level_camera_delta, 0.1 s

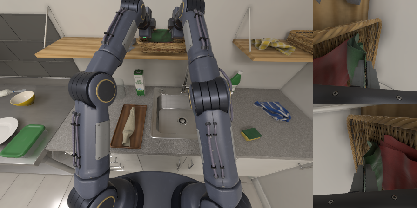R 81 184 691, -18 48 86, -2 87 -49, 2. L -27 185 695, 24 48 84, 2 -87 49, 3. Base. Head 3 48. Camera 695, 0 74 67, 100 0 0

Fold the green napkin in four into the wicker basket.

R498513484490500500498 L499513484489500501498 B500500500
